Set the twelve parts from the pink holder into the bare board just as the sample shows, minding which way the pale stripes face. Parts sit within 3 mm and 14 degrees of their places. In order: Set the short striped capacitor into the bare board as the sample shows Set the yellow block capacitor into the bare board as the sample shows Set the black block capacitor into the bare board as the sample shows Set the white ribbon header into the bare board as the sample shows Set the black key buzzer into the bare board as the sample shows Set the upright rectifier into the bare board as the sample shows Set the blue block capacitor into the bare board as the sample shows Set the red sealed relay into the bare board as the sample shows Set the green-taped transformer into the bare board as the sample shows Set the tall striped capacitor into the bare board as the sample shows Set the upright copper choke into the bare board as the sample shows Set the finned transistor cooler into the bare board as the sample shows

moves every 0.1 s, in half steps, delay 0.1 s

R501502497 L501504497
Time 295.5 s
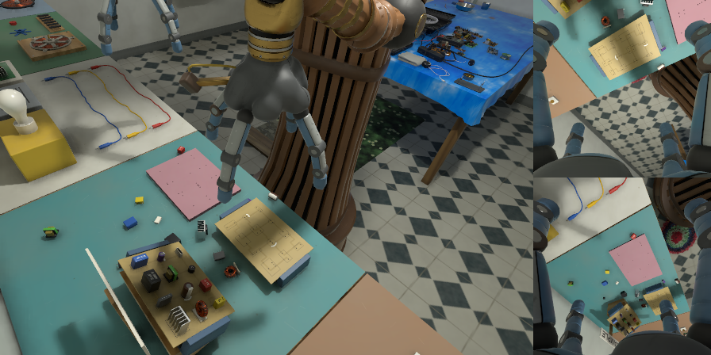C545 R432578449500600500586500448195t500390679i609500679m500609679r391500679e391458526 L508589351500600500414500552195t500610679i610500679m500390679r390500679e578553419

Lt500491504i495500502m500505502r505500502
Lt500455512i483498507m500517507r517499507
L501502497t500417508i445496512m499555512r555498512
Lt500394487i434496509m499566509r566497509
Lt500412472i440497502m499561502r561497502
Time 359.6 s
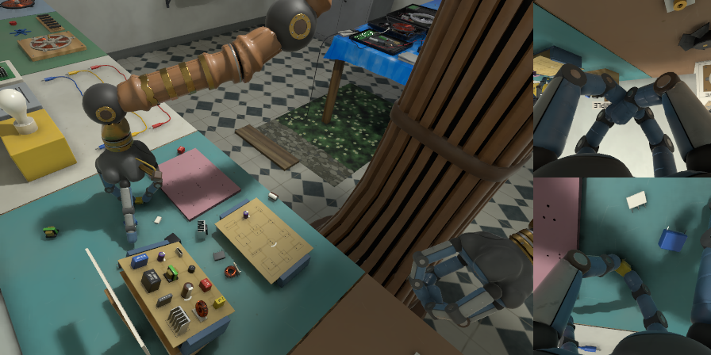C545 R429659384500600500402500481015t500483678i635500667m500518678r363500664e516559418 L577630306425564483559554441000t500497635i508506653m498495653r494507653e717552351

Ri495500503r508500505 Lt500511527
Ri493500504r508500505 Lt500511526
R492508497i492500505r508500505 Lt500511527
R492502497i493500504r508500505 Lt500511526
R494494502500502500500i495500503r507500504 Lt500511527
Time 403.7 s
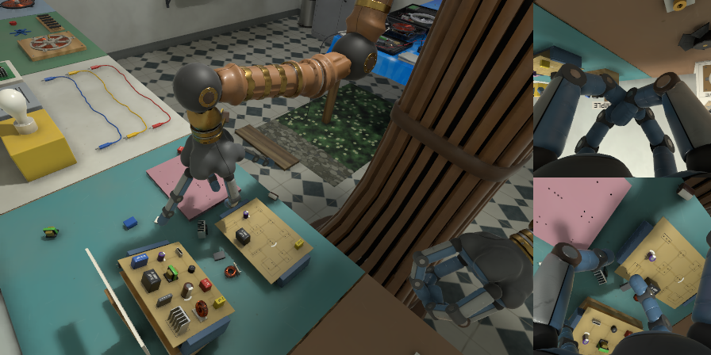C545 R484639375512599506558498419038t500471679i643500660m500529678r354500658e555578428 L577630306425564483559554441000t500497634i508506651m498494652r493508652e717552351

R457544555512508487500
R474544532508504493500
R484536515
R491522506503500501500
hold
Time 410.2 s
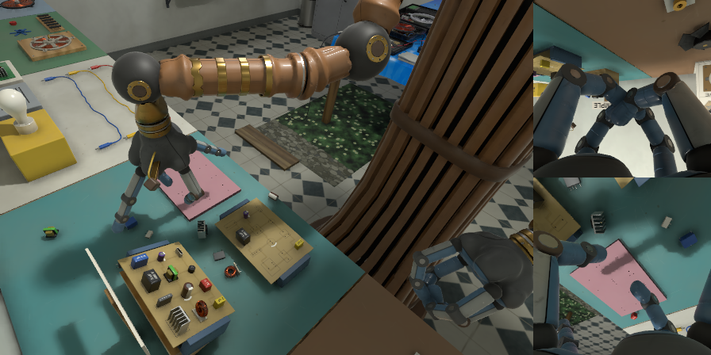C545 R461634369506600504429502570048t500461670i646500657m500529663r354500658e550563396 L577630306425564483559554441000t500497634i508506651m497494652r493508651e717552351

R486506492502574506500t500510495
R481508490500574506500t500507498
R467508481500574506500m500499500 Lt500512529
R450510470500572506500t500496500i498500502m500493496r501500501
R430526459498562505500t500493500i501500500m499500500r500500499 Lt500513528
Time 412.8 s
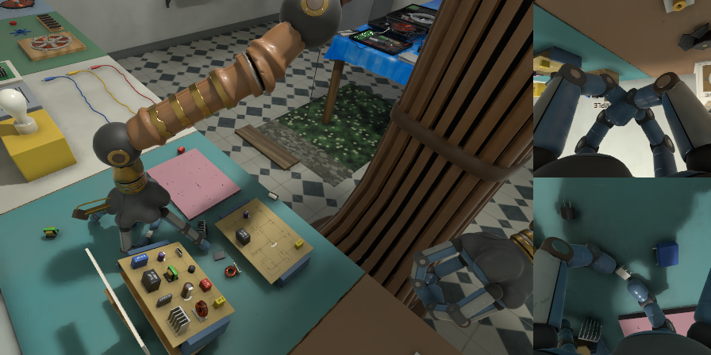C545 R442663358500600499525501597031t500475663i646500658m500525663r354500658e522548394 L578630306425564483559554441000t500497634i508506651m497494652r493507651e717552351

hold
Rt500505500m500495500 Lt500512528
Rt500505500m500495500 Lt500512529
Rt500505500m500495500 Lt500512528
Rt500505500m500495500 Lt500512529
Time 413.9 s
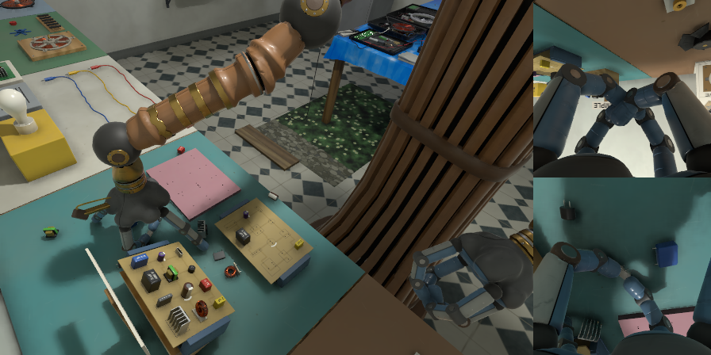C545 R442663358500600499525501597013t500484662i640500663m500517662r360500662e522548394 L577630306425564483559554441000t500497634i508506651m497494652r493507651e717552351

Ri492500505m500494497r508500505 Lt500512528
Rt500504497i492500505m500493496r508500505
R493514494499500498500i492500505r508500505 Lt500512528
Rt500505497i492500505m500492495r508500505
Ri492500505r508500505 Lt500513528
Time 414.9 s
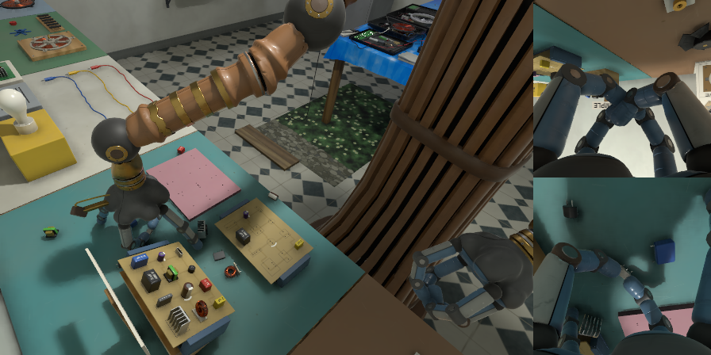C545 R442660358500600499525501597013t500484663i626500672m500517663r375500672e524548392 L577630306425564483559554441000t500497633i508506651m497494652r493507651e717552351

R506450549500486500500i492500504r507500503 Lt500512528
R512464579500478500500 Lt500512529
R514488602499472503500 Lt500512528
R514504613499470503500 Lt500512529
R515508615498468501500 Lt500512528
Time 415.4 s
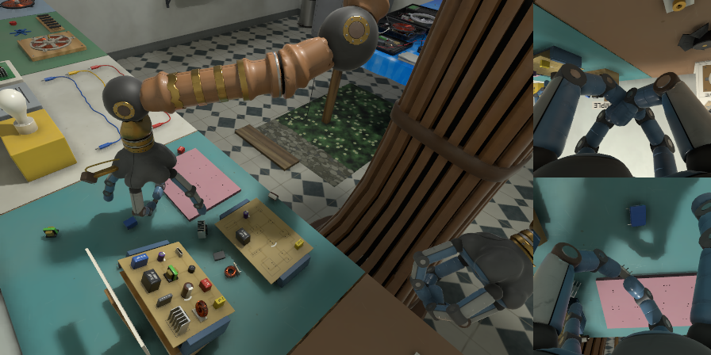C545 R446648374498600497509503600013t500484663i616500677m500517663r384500677e542557393 L578630306425564483559554441000t500497633i508506651m497494652r493507651e717552351

R516508612498468501500e572562569 Lt500512529
R516508612499470503500 Lt500512528
R516508612501470502500 Lt500512529
R517508614501468502500
R516510612499468503500 Lt500512528
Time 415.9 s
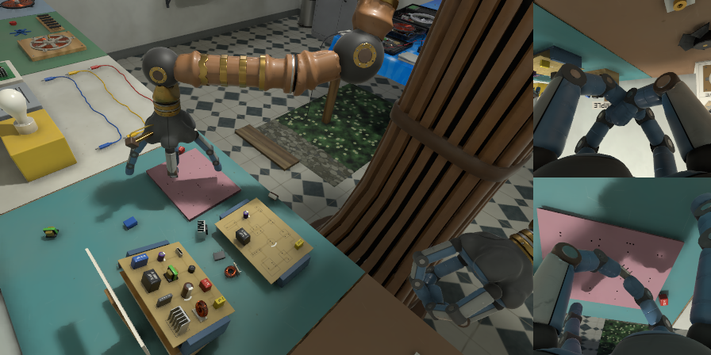C545 R451648406495600495479504598013t500484663i616500677m500517663r384500677e553571410 L577630306425564483559554441000t500497634i508506651m497494652r493507651e717552351

R514512613497470503500e554546616
R512516609499472503500e551538613 Lt500513528
R507518600499474503500e543524578 Lt500513529
R502520594500474504500e536514544
R501530590500474504500 Lt500513528
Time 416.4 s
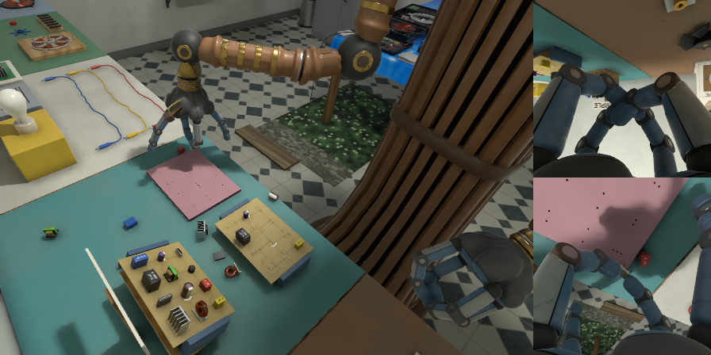C545 R457650435492599493452503588013t500484663i616500677m500516663r384500677e561580432 L577630306425564483559554441000t500496634i508506651m497494652r493508651e717552351

R500540603500480504500e534516577
R499544575501480502500e527508537
R496540551501480502500e517498478
R496540523498490501500 Lt500512528
R492532507500496500500 Lt500512529
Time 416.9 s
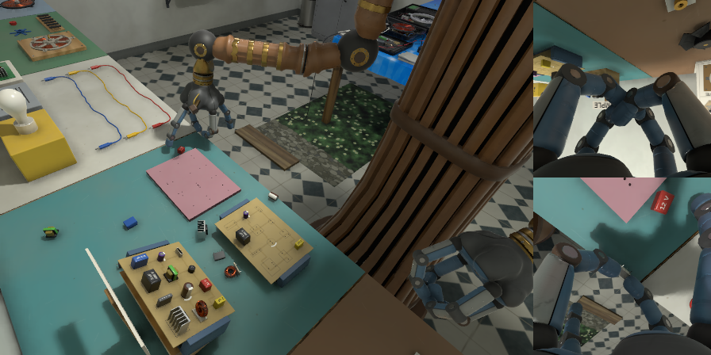C545 R460659458491599491434501575013t500484663i616500677m500516663r384500677e565583451 L578630306425564483559554440000t500497633i508506651m497494652r493507651e717552351

R489518498 Lt500512528
R486506497 Lt500512529
Lt500512528
Lt500512529
R486504497 Lt500512528
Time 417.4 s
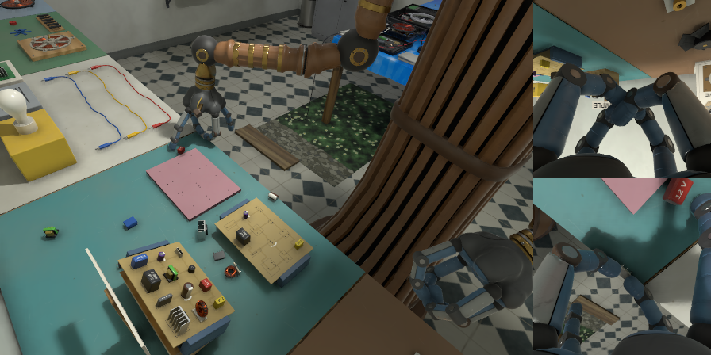C545 R461663459491599491433500574013t500484663i616500677m500516663r384500677e565583451 L577630306425564483559554441000t500497633i508506651m497494652r493507651e717552351

Lt500512529
Lt500512528
Lt500512529
Rt500504497m500494497 Lt500512528
Rt500502499m500498499
Rt500499500m500501500 Lt500512529
Lt500513529
Rt500497500m500502500
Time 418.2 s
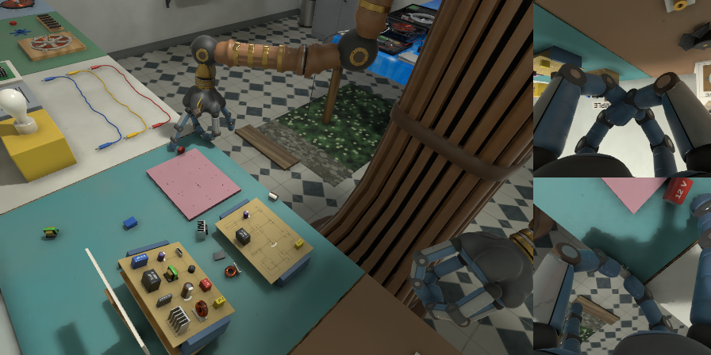C545 R461663459491599491433500574013t500484663i616500677m500517662r384500677e565583451 L577630306425564483559554441000t500496634i508506651m497494652r493507651e717552351

Rt500497500m500503500
Rt500494500i504500498m500506500r496500498
Rt500492500i516500491m500508500r485500492 Lt500512529
Rt500494500i520500489r483500491
Ri520500488r480500487 Lt500512528
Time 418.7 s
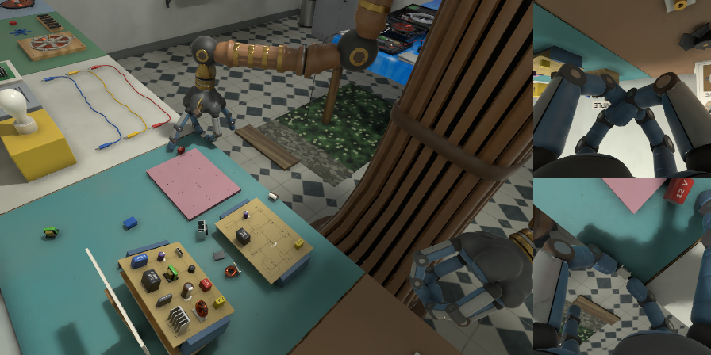C545 R461663459491599491433501574029t500475663i626500672m500524662r375500672e565583451 L577630306425564483559554441000t500497633i508506651m497494652r493507651e717552351

Ri514500489r484500489 Lt500512529
R489498498494500507500r489500492 Lt500512528
R494496500486500514500i505500496r494500495 Lt500512529
R500496500480500521500 Lt500512528
R501494504476500527500r498500498 Lt500512529
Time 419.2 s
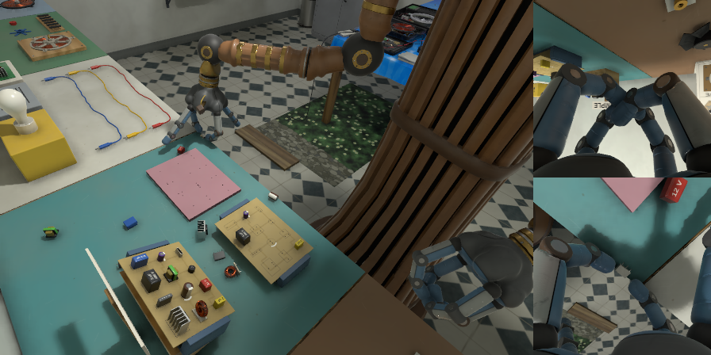C545 R461662459484597484433501574033t500474663i640500663m500526662r356500659e567582444 L577630306425564483559554441000t500497633i508506651m497494652r493507651e717552351

R505494507475502529500i505500496e528484418 Lt500512528
R507496508475502529500 Lt500512529
R510498509475500529500e506484438
R510500509475500529500e485482439 Lt500512528
R507502506478500526500e475484454
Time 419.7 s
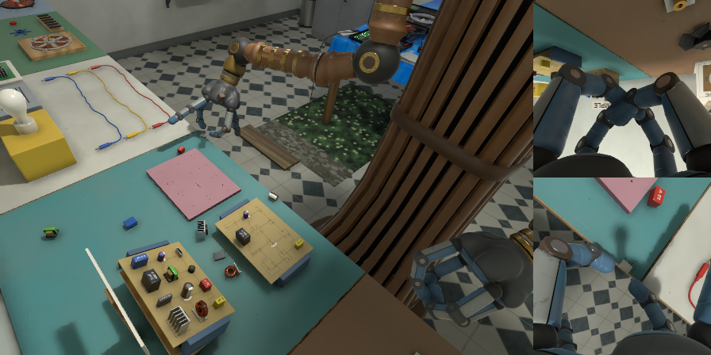C545 R464660461458582461433501574033t500474663i646500658m500526662r354500658e570579427 L578630306425564483559554441000t500496634i508506651m497494652r493507651e717552351

R506502504482500520500e475488469 Lt500512528
R506502504484500515500e479492480 Lt500512529
R504502505487500511500 Lt500513529
R500504504494500507500e493498494
hold
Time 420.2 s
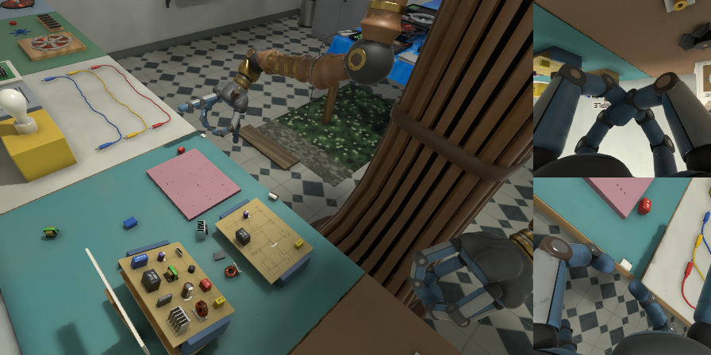C545 R466659461446567450433501574033t500474663i646500657m500526662r354500658e564577420 L577630306425564483559554441000t500495634i508506651m497494652r493507651e717552351

hold
Lt500512529
hold
Lt500512528
Lt500512529
R497504503 Lt500512528
Lt500512529
Lt500512528
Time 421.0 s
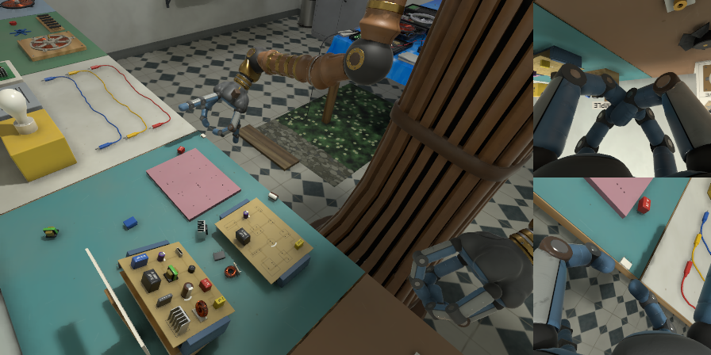C545 R466659462445567450433500574033t500474663i646500657m500526662r354500658e563577420 L577630306425564483559554441000t500497633i508506651m497494652r493507651e717552351

Lt500512529
Lt500512528
R496506500495500504500 Lt500512529
R496508501488500513500
R495512504480500521500 Lt500512528
R495512504474500527500e477506528
R494514502473500530500e476506537 Lt500512528
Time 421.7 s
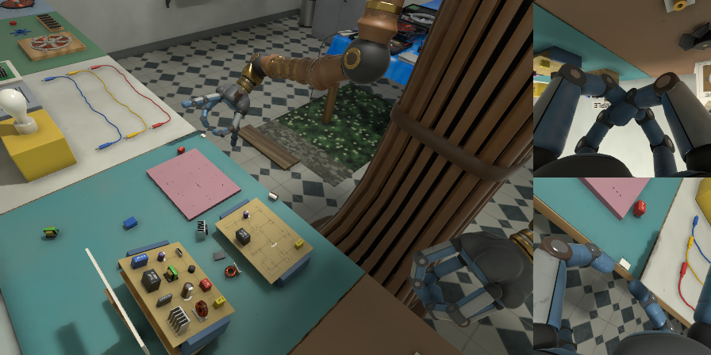C545 R465659462440558445433501574033t500474663i646500657m500526662r354500658e563578424 L577630306425564483559554441000t500496634i508506651m497494652r493507651e717552351

R493514503471502531500 Lt500513529
R493514503471500531500
R493514505474500532500
R493512503477500528500
R491512504481502523500e528510588
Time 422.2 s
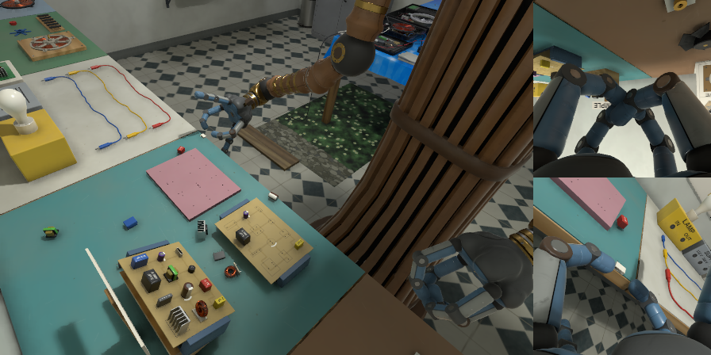C545 R464660462428521434432501574033t500474663i646500657m500526662r354500657e560581442 L577630306425564483559554441000t500496634i508506651m497494652r493507651e717552351

R486512501485502517500e535506596 Lt500512529
R487516499490500513500e532502593
R483518494494500507500 Lt500512528
R477518490 Lt500512529
R481516490498500501500 Lt500512528
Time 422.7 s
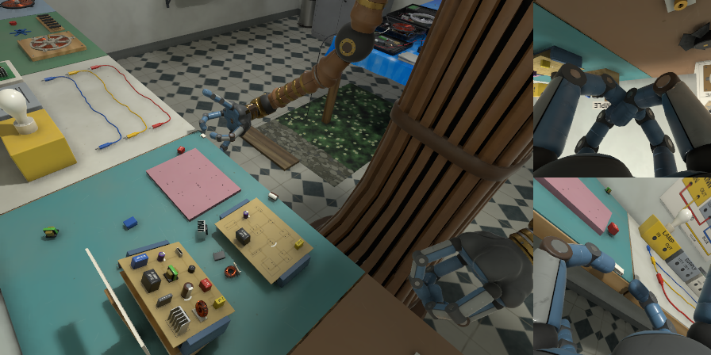C545 R462661461426502433433500574033t500474663i646500657m500526662r354500657e567583467 L577630306425564483559554441000t500497633i508506651m497494652r493507651e717552351

Lt500512529
Lt500512528
Lt500512529
Lt500512528
Lt500512529
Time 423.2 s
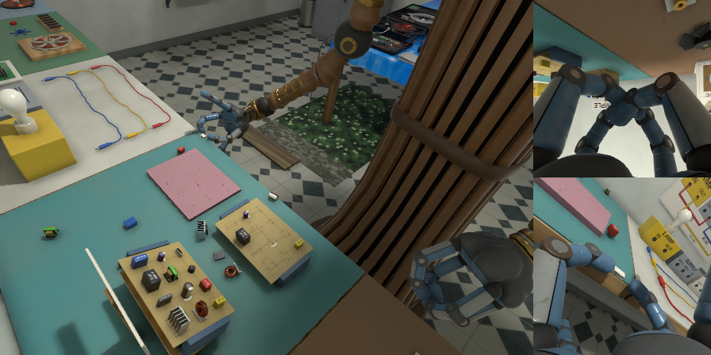C545 R461662460426501433433501574033t500474663i646500657m500526662r354500657e566582470 L577630306425564483559554441000t500497633i508506651m497494652r493507651e717552351

R492512501
R491512499
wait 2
Rt500501500m500499500
Rt500505500m500496500
hold
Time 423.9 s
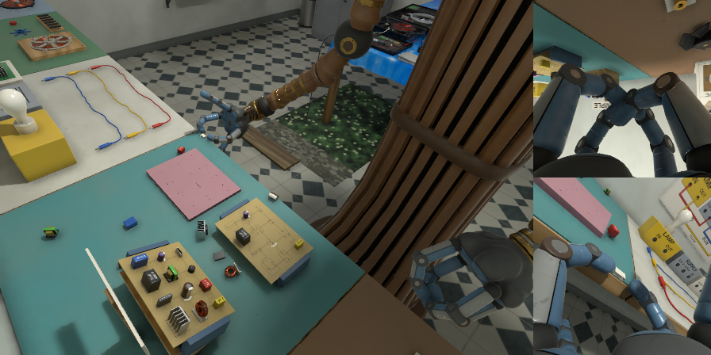C545 R461662459426501433433501574032t500474663i646500657m500526662r354500657e566582470 L577630306425564483559554441000t500496634i508506651m497494652r493507651e717552351

Rt500505500m500495500
Rt500504500m500495500
Rt500505500m500495500
Rt500505500m500495500 Lt500512529
Rt500505500m500495500
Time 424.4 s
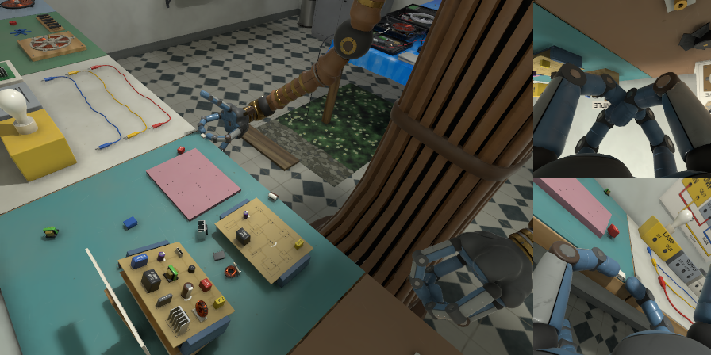C545 R461662459426501433433501574016t500483663i646500657m500518663r354500657e566582470 L577630306425564483559554441000t500497633i508506651m497494652r493507651e717552351

Rt500505500m500495500
Rt500501499m500498498
Rt500502497i497500503m500495495r503500503
Rt500504496i493500506m500492493r507500506
Rt500505496i493500506m500492494r507500506
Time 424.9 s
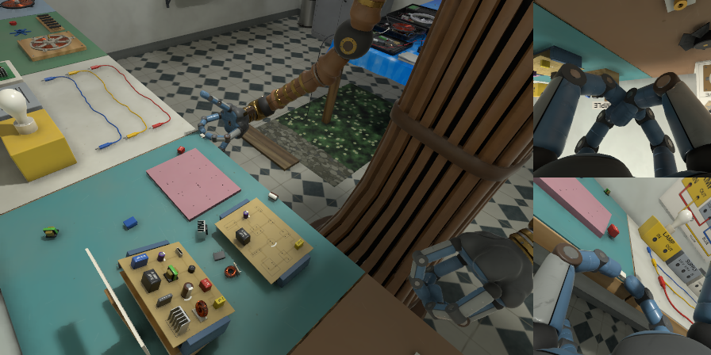C545 R461662459426501433433501574013t500484663i645500659m500517663r355500659e566582470 L577630306425564483559554441000t500497633i508506651m497494652r493507651e717552351

Rt500506496i492500506r508500506
Ri492500506r508500506
Ri492500506r508500506
Ri492500505r508500505
Ri492500505r508500505
